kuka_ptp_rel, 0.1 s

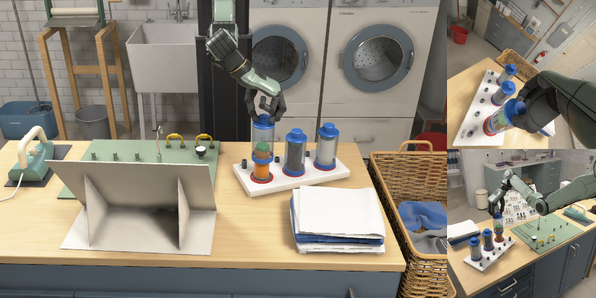R joints 4 43 67 39 -104 -76, 710 81 1112, 0 0 -100, 11 99 0, 29, tips 19 30 149, 31 78 150, 8 79 150, -14 52 68. Torso joints 819. Camera 1926 -94 1725, -86 3 -51, 5 100 -2

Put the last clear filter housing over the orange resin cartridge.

PTP_REL {A1 0.04, A2 -0.55, A3 -1.06, A4 -0.20, A5 1.26, A6 -1.06}
GRIP(14.9)
